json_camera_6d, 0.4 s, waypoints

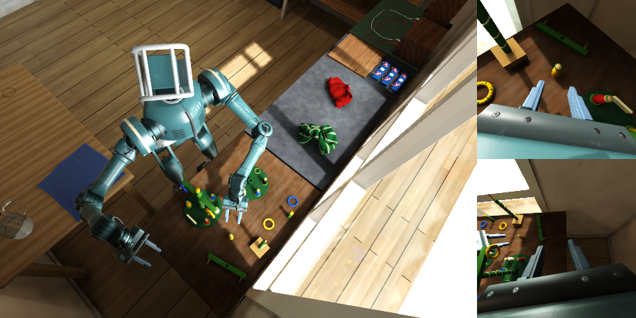R -305 345 925, 54 63 55, -50 77 -39, 46. L -26 285 1225, -12 90 42, -99 -14 3, 46. Base. Camera 1322, 4 -43 -90
{"right": {"position": [-0.305, 0.345, 0.925], "rotation": [0.673, 0.063, -0.737, -0.502, 0.771, -0.392], "gripper": 0.046}, "left": {"position": [-0.026, 0.285, 1.225], "rotation": [-0.087, 0.412, -0.907, -0.989, -0.144, 0.029], "gripper": 0.046}, "base": [0.000, 0.000, 0.000]}

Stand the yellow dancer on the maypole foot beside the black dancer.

{"right": {"position": [-0.305, 0.345, 0.925], "rotation": [0.672, 0.063, -0.738, -0.502, 0.771, -0.391], "gripper": 0.046}, "left": {"position": [-0.028, 0.310, 1.220], "rotation": [-0.087, 0.407, -0.909, -0.990, -0.141, 0.031], "gripper": 0.046}, "base": [0.000, 0.000, 0.000]}
